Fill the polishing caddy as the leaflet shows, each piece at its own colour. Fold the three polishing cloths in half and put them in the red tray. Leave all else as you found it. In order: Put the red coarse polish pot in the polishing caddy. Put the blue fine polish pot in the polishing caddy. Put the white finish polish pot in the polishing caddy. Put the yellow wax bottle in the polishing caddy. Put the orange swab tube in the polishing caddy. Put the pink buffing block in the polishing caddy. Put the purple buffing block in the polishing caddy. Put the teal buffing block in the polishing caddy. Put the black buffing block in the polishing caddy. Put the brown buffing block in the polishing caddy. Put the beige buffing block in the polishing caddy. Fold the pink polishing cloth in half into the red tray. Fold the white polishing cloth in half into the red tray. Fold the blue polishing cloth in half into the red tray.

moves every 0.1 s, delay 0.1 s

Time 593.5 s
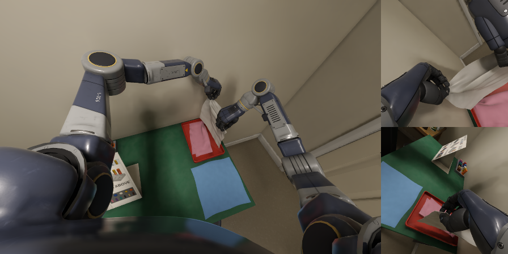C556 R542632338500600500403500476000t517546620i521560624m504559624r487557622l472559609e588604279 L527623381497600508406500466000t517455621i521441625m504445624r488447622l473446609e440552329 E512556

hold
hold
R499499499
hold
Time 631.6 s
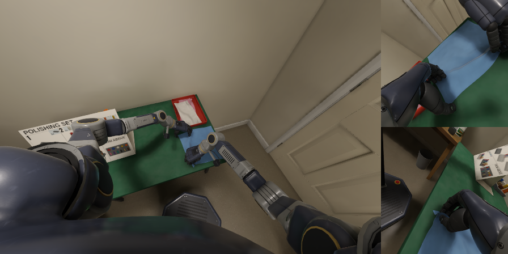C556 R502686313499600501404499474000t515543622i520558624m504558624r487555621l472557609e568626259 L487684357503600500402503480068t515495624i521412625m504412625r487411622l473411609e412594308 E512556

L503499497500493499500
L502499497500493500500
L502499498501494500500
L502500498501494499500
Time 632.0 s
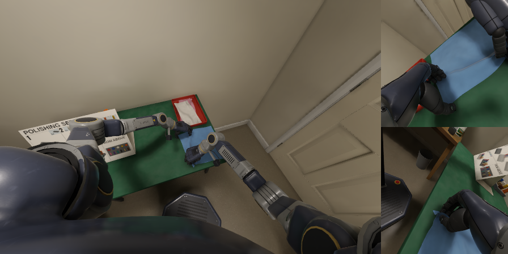C556 R502686313499600501403499474000t515543622i520558624m504558624r487555621l472557609e568626259 L487684357504600501405504470068t515495624i521412625m504412625r487411622l473411609e410593308 E512556

L502500497
L501500498500499500500
hold
hold
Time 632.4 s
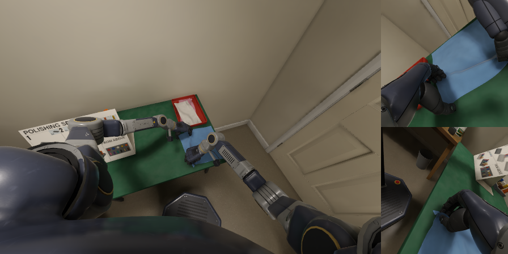C556 R502686313499600501403499474000t515543622i520558624m504558624r487555621l472557609e568626259 L488684356504600501406504467068t515495624i521412625m504412625r487411622l473411609e410593308 E512556

L500501499500500501500
L500505499
L501507499
L501507499
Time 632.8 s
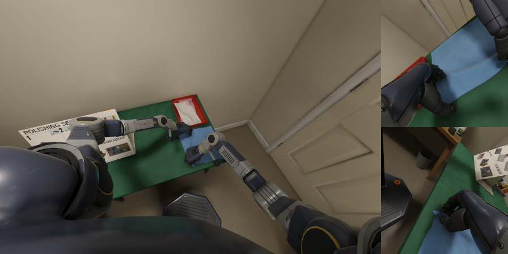C556 R502686313499600501403499474000t515543622i520558624m504558624r487555621l472557609e568626259 L488685356504600501406504466069t515496624i521412625m504412625r487411622l473411609e411593308 E512556

L500508498
L499506498
L499504498t501498500
L499503498501500499500t500498501
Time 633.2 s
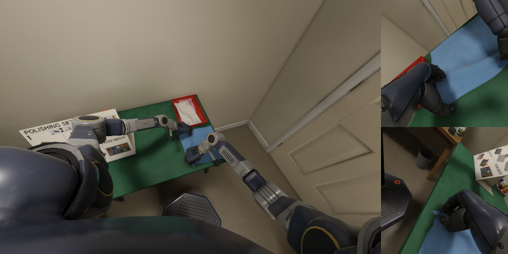C556 R502686313499600501404499474000t515543622i520558624m504558624r487554621l472557609e568626260 L488686357502600501406502466070t515496624i521412625m504411625r487411622l473411609e412592310 E512556

Lt500495500i500501500m500501500r500506500l500504500
L501503498t500488500i500505500m500503500l500504500
L502503499t501478499i499511500m500506500l499503500
L503502499t502463495i499517499m501510499r500502500l499499499
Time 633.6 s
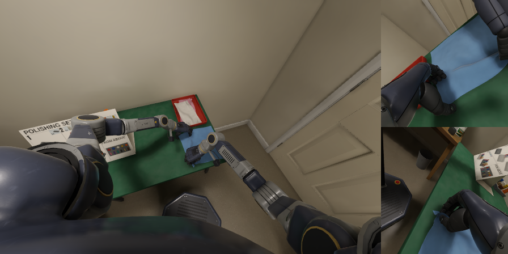C556 R502686313499600501404499474000t515543622i520558624m504558624r488554621l472557609e568626260 L488686357502600501406502466068t515496624i521415625m504412625r487416622l474418611e412592310 E512556

L504502499t502463494i499515498m501510499r500503500l499499498
L505503499t500502500i501495500m500501500r501500500l499496498
L503501499t499520503i501491501m500499501r500501500l499498498
Rm500496498 L502501499t498522503i501487501m500496501l499499499
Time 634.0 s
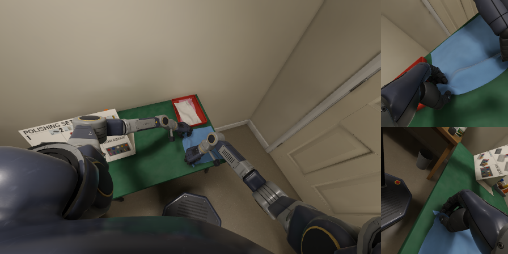C556 R502686313499600500404499474000t515543622i520558624m504558624r488554621l472557609e568626259 L490686357503600502406504466038t516473623i521422625m504420625r488418622l473416609e412593309 E512556

L501502499i500498501m500501501r500503500l500503500
Ri500491497 L500503499t499514501i500502500m500502500r500503500
L500504499t500506501i500505500m500504500r500504500l500504500
L500504499t500501501i500501500m500501500r500505500l500505500
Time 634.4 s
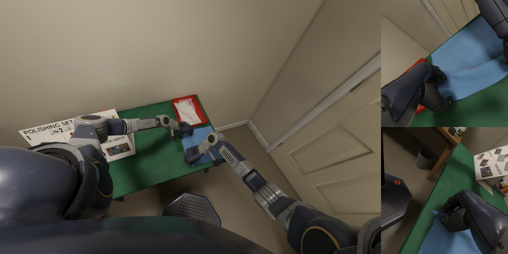C556 R502686313499600501404499474000t515543622i520558624m504558624r488554621l472557609e568626259 L491685357503600502406504466044t515479623i521420626m504421625r488420622l472419609e413593310 E512556

Lt500492499i500504499m500503499r500505500
Lt501484498i500507499m500504499l500503500
L500503499t500487498
Lt500491499i500503500r500502500l500502500
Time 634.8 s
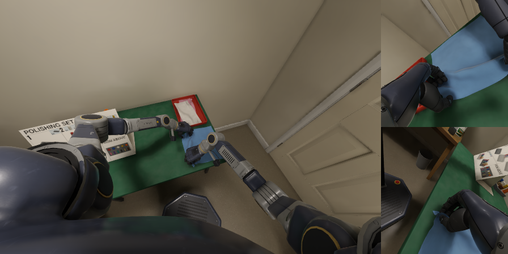C556 R503686313499600501403500474000t515543622i521557624m504558624r488554621l472557609e569626260 L490686358502600501406503466033t516474623i521427625m504425624r488426622l472424609e414592311 E512556

Lt500495500m500502500r500504500l500503500
Lt500499500i500499500l500504500
Lt499500501
Lm500500501r500502500
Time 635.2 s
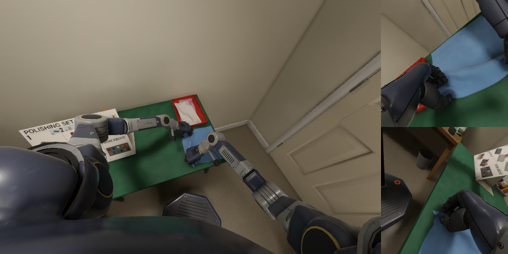C556 R502686313499600501403499474000t515543622i521558624m504558624r488554621l472557609e569626260 L491686358503600501406503466032t516474623i521427625m504427624r488429622l472428609e414593311 E512556

Lt500496499i500501500m500501500
L501502498t500494499l500501500
L502502499t501487497i500506499m500503499
L503501499t502478494i500510498m500506499
Lt503466487i499516496m500509498r500501500
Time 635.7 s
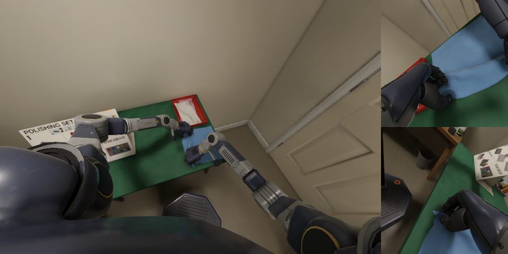C556 R502686313499600501404499474000t515543622i521558624m504558624r488554621l472557609e569626260 L491686358503600501406503466026t516470623i521431624m504429624r488431622l472429609e414593311 E512556

L503500499t503473488i499515496m500509498r500503500l500503500
L502500499t502483492i499512497m500509498r500504500l500505500
L502501499t501489496i500510498r500505500l500505500
Lt502486493i500513496m500508498r500504500l501505500
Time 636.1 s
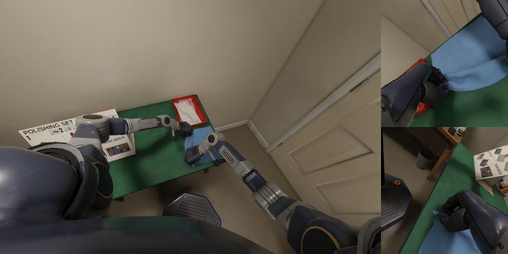C556 R502686312499600500404499474000t515543622i521558624m504558624r488554621l472557609e568626259 L492686358503600502406503466000t517450617i520438623m504436623r488433622l472431609e414593310 E512556

L502503500t501488494i500511496m500507498r500504500l501504500
L502503500t500492497i500509497m500506499r500504500l500503500
L501502499t500497500i500506499m500504500l500502500
Lt499501502i500504500m500503500
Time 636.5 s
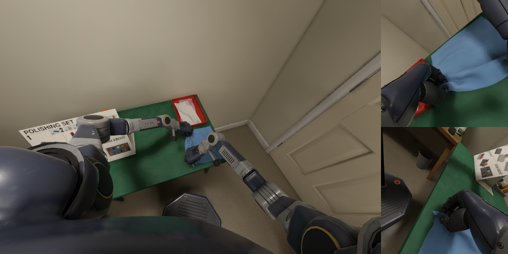C556 R502686313499600501403499474000t515543622i521558624m504558624r488554621l472557609e569626260 L492686358503600502406504466000t517450618i521439624m504437624r488438622l473437609e415593311 E512556

L501502499t499504503i500502500m500502500l500501500
Lt499506503i500501500r500502500l500502500
Lt499507503m500501500
Lt498507503i500499501
L500502499t499503501i500501500m500501500
L501501499t499497499i500502499m500502500r500501500l500501500
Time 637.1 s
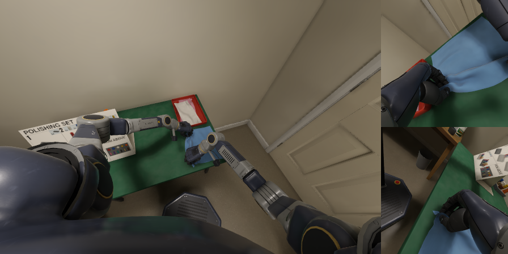C556 R502686313499600500404499474000t515543622i521558624m504558624r488554621l472557609e568626260 L493686358504600502406504466002t517456622i521440624m504439624r488441622l472439609e415593311 E512556

L501501499t500491496i500505498m500504499
L501500500t501488495i500507498
L502500500
hold
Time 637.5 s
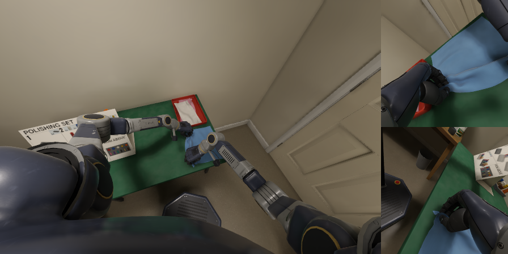C556 R502686313499600500404499474000t515543622i521558624m504558624r488554621l472557609e568626259 L493686358503600502406504466000t517455621i521442624m504440624r488442622l472440609e415593311 E512556

Lt501488495m500504499r500501500l500501500
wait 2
L501500499i499507498r500501500
hold
Lt501487495l500501500
hold
Lm501504498
Li500508497m501505498r500501500
Lt501487494
hold
R500500499 L501499499
R500498499 L501497499
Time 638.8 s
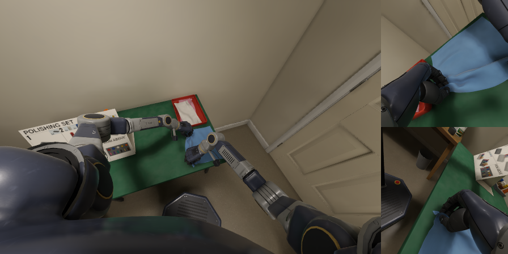C556 R502686313499600500404499474000t515543622i521558624m504558624r488554621l472557609e569626259 L493686358503600502406504466000t517455622i521442624m504441625r488444622l472442609e415593311 E512556

R501496499 L501494499499500501500
R501493498 L500492499
R500491498 L500491498500500501500
R500491499 L500491498500500501500
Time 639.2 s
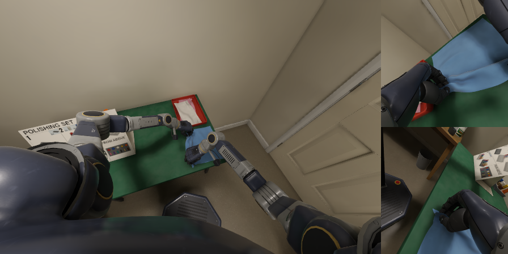C556 R502684312499600500404500474000t515543622i521557624m504558624r488554621l472557609e569626259 L493683358502600501406502466000t517455622i521442624m504441625r488444622l472442609e415589313 E512556

R500491499499501500500 L500490499500500501500
R500491499 L500491499499500501500
R500492499 L500492499499500501500
R501494500 L500494498
